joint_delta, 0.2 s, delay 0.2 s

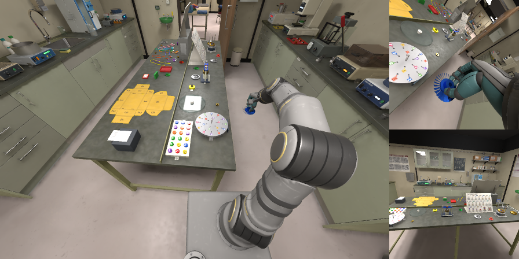R joints 24 8 4 100 22 36 -34, 527 -121 253, 6 0 -100, 100 0 6, 17, tips 13 23 104, 18 54 105, 4 51 105. Torso joints 570. Base. Head 0 50. Camera 16 160 688, 64 0 -77, 0 -100 0

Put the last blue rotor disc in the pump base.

R500500500500501500499485t501505499i499497499m499500500 B504441577
